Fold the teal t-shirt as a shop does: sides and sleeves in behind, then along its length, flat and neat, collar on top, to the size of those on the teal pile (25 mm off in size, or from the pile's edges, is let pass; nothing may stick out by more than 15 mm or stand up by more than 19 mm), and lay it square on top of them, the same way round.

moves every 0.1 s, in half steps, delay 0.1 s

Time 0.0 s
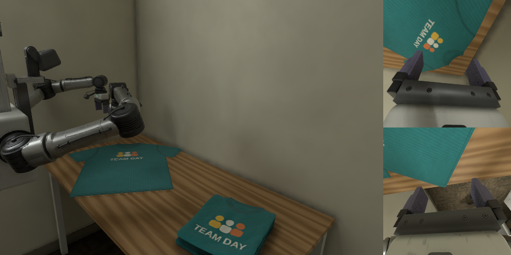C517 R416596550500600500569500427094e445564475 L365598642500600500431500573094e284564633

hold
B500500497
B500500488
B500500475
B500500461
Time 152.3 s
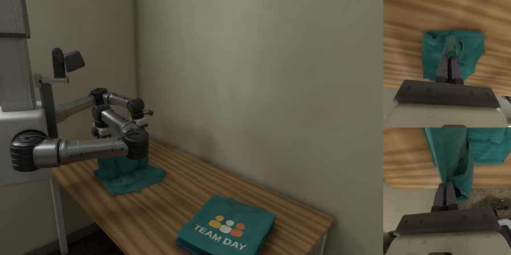C517 R386621564485597517567523429003e446593498 L429621604513598512569500427005e356575649

R443478557512500509500 L443478557504500494500
R451484550512500507500 L451484550504500496500
R462488540510502505500 L462488540504500498500
R477492525506500504500 L477492525502500498500
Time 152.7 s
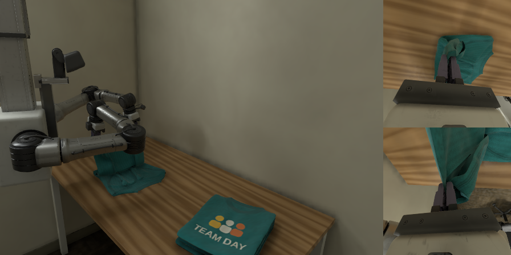C517 R374617576480595525565532431003e441593509 L417617616517597516569500427005e342575655

R485494515504500502500 L485494515
R494498508
L498500502
hold
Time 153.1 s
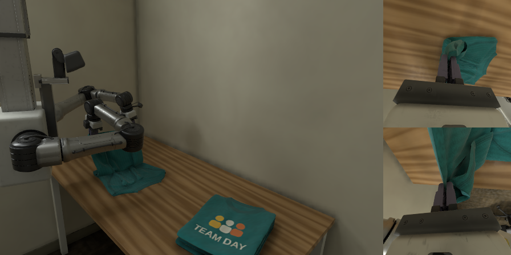C517 R372616578479594527565534432003e439593511 L415616618517597516569500427005e339575656

hold
hold
hold
R502500502 L502500502
R506500504 L506500504 B497499500
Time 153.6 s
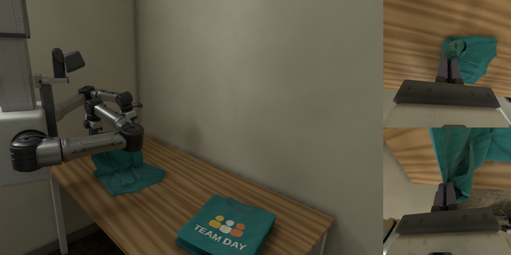C517 R372616578479594527565534432003e439593511 L415616618517597516569500427005e339575656

R508500508 L510500509 B495498500
R510500509 L511500511 B492497500
R513500513 L513500513 B490497500
R517500517 L517500517 B488496500
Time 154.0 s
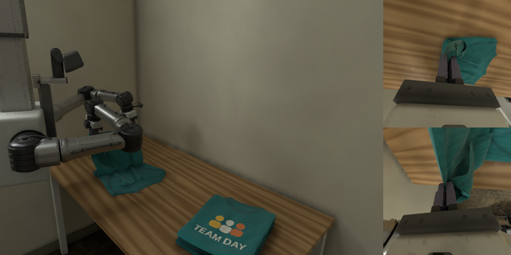C517 R372616578479594527565534432003e437593509 L416616618517597516569500427005e338576653

R519500521e500498500 L519500519 B487495500
R521500519e502494496 L521500519502500498500 B486495500
R523500521 L523500519e508496496 B486495500
R523500521 L521500523 B485495500
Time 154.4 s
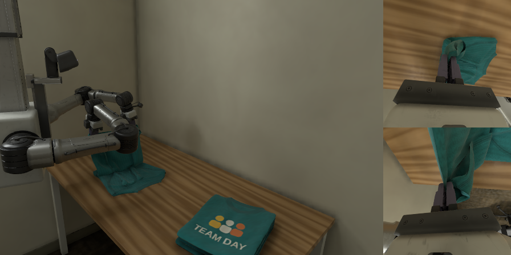C517 R372617578479594527565534432003e433592505 L415616618518597517569500427005e335576649

R521498521 L521498523 B486495500
R519502521 L519502521 B487495500
R519500517 L519500517 B488496500
R517498515 L517498515 B489496500
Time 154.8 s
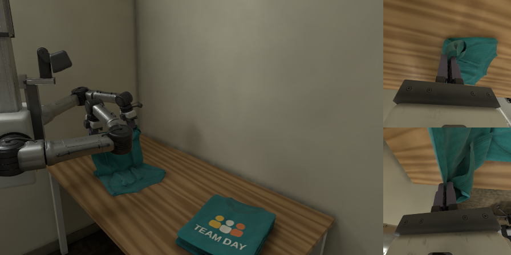C517 R372616578479594527565534432003e428592501 L415616618518597517569500427005e332576644

R511498513 L511500513 B492497500
R508500508 L510500507 B495498500
R506500506 L506500506 B497499500
R504500502 L504498502
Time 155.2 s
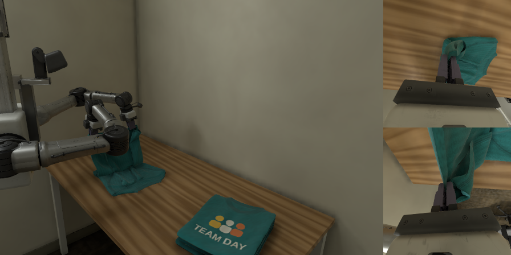C517 R372616578479594527565534432003e426592499 L415616618518597517569500427005e332576641

R502500498 L504500498 B500500502
R502500496502502500500 L506500494 B500500504
R506500494 L510500493498502500500 B500500505
R508500494500504502500 L510500491498504500500 B500500507
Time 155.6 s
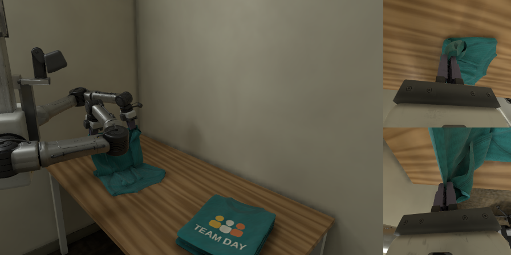C517 R372616578479594528565534432003e426592499 L415616618518597517569500428005e332576641

R510500493 L515500487500504500500 B500500509
R512498493500504500500 L519500483500504500500 B500500510
R512500491500504500500 L521500481500504500500 B500500512
R515500489500506500500 L523500479500506500500 B500500514
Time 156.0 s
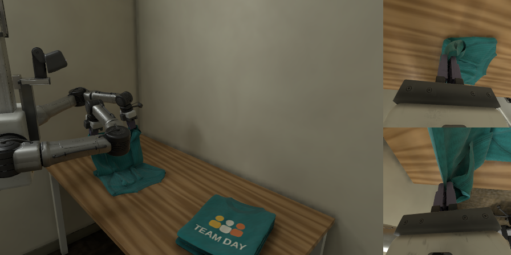C517 R372616578479594527565534432003e428593501 L416616618517597516569500427005e331576640

R517500487500506500500 L525498479500506500500 B500500515
R519498485500508500500 L527500475500508500500 B500500516
R521500485500508500500 L531500474500508500500e531492484 B500500518
R523500483500508500500 L533500472500508498500 B500500520
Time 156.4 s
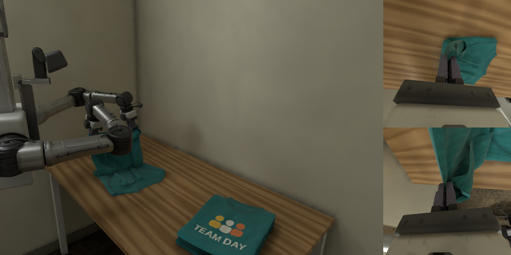C517 R372616578479594527564534431003e430593502 L416616618517597517568501427005e331575638

R523500483500508500500 L534498470500508498500 B500500521
R523500481500508500500 L534500468500508500500 B500500521
R525500481500508500500 L538500466500508500500 B500500522
R527500479500510500500 L540500466500510500500 B500500523
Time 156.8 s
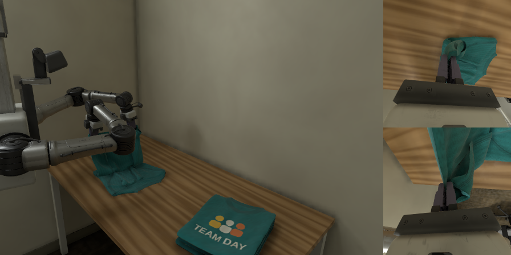C517 R372616578479594527565534432003e433593504 L416616618517597517569500427005e330575635

R527500479500510500500 L540500466500510500500 B500500524
R525500479500510500500 L540500464498510500500 B500500524
R525500479500510500500 L540500462498510498500e543494476 B500500525
R527500479500510500500 L542500464500510498500 B500500525
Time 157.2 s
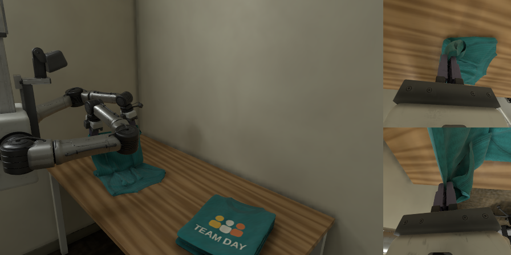C517 R372616578480594527564534431003e436594507 L416616618517597516568500427005e329575632

R527500479500510502500 L542500464500510500500 B500500525
R529500479500510502500 L542500462500510500500 B500500525
R529500477500510500500 L542500462500510500500 B500500525
R527500479500510500500 L540500464500510498500 B500500525
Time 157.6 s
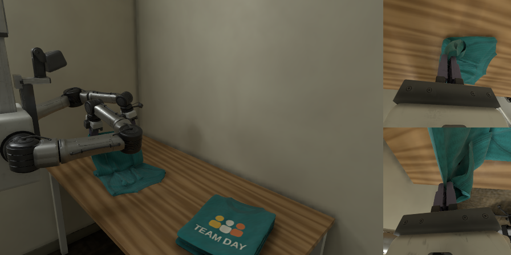C517 R373616578479594527564534431003e439594510 L416616618517597516568500427005e328575628

R525500479500510500500 L540500466500510500500 B500500524
R525500479500510500500 L540498466500510500500 B500500524
R525500479500508500500 L540498466500510500500 B500500523
R525500481500508500500 L538500466500508498500e531494478 B500500523
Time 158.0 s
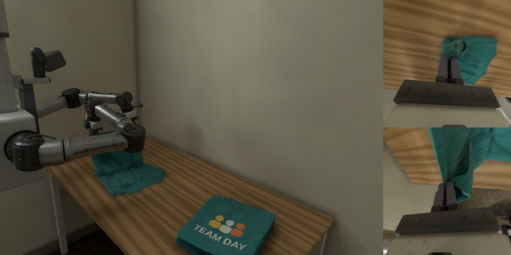C517 R372616577479594527564534431003e442594513 L416616618517597516568500427005e328575624

R523500483500508500500 L534500470500508498500 B500500521
R523498483502508500500 L531500472500508500500 B500500520
R521498483502508500500 L531500472500508500500 B500500519
R521500485500508500500 L531500474500506500500 B500500518
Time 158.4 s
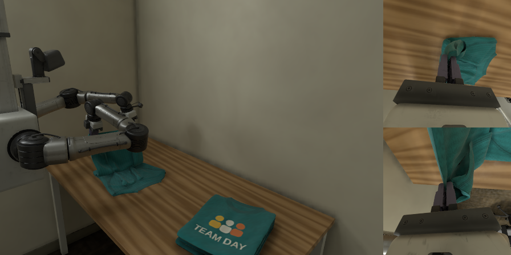C517 R373616577479594528564534432003e444595516 L416616618517597517568500427005e327575621

R519500487500508500500 L527500475500506500500 B500500517
R517500489500506500500 L523500479500506500500 B500500515
R513500489500504500500 L521500481500506500500 B500500513
R512500491500504500500 L521500483500506500500 B500500512
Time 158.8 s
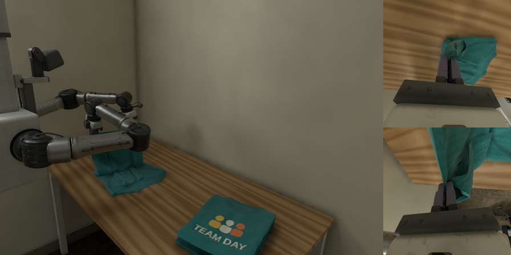C517 R372616578479594527564534432003e445595518 L416616618517597517568500427005e326575618

R512500491500504500500 L517500485 B500500510
R510500493500504500500 L515500487500502500500 B500500509
R506500494 L510500491500502500500 B500500507
R504500496500502500500 L508500494 B500500505
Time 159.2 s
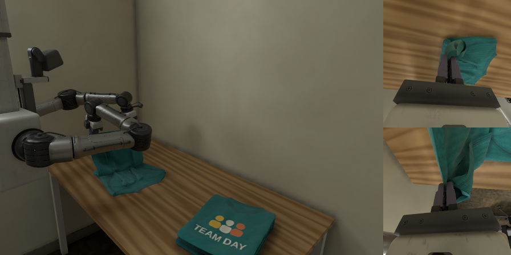C517 R372616578479594527564534432003e446595520 L416616618517597517569501427005e326576616

L504500496498502498500
R502500500 B500500501
L500500500500500500500
hold
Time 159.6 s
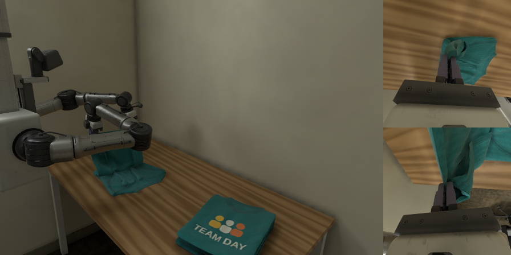C517 R372616578479594527565534432003e446595520 L416616618518597516568500427005e326576616

hold
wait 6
R498500502 L498502502
R494502506 L494502506
R489504511 L487504511
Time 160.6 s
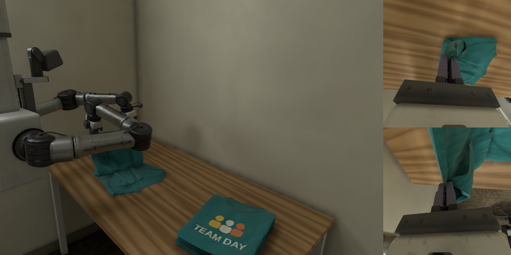C517 R372616578479594527565534432003e446595520 L415616618517597517569500427005e326576616

R483506517502500502500 L483504519500500502500
R477506525504500502500 L477508525
R471508529504500502500 L472510531502500502500
R464512536504500502500 L464512536504500504500
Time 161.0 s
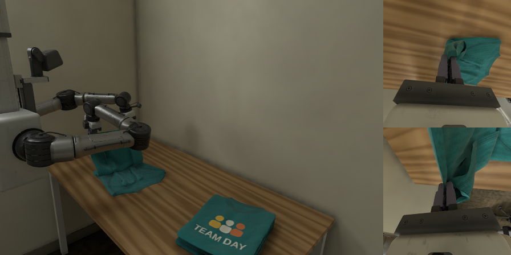C517 R368618583478593529564536432003e443596525 L411618623516597517569501427005e322577619

R460514540506500504500 L460514542
R458516544506500504500 L458516544502500504500
R458518544504500504500 L458518544502500504500e465504520
R458518544504500504500 L458518542504498506500e465500516
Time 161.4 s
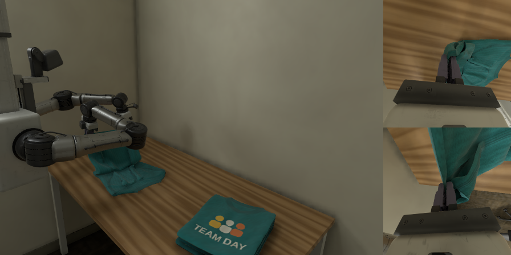C517 R360621591476592531563539433003e436599534 L403621631513597519568505427005e314578624

R460518542506500504500 L458520544e467502516
R460522540506502502500 L458522542502500504500e469506516
R460524540506502502500 L460522542502500504500e467512516
R460526540506500504500 L460526540504500506500e469516514
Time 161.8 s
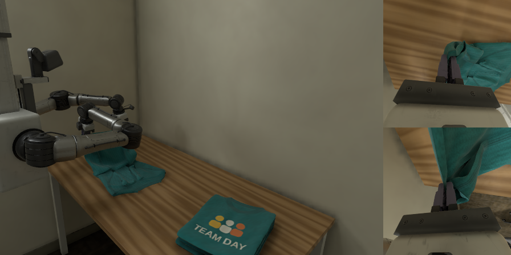C517 R351625599475591534562542434003e429602541 L394625640510597521569508428005e307580627

R462528540506500504500 L462530540e473512513
R462530538 L462532538502500504500e471514513
R464532538504500502500 L462532538502500504500e473514511
R464536538506500504500 L464536538502500504500
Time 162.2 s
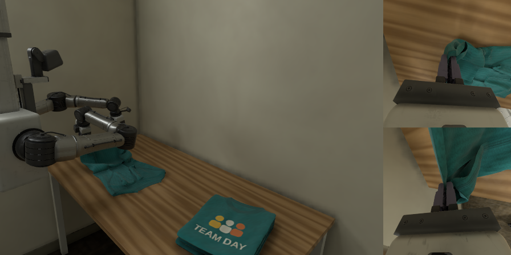C517 R343631608473589537561545435003e421606546 L386631648507597522568512428005e301583630

R466538536 L466538536500498504500
R466536534504500502500 L466538534500498504500
R466540534506500502500e465520516 L466540534502500504500
R466544534506502502500e465522514 L466542534502500504500
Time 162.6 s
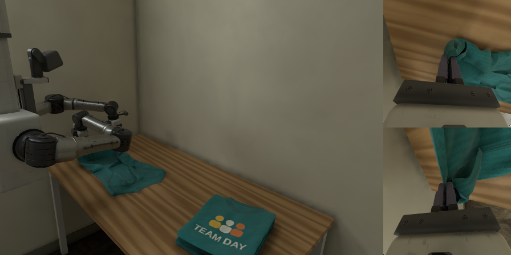C517 R336639616471587539560548437003e414611550 L379640656504597523568514428005e296587632

R468544532504502504500e465522514 L468544534502500506500
R468546530504500504500 L468546532
R470544531506500502500 L470544531500500504500
R468544530504500502500 L468546530502500504500
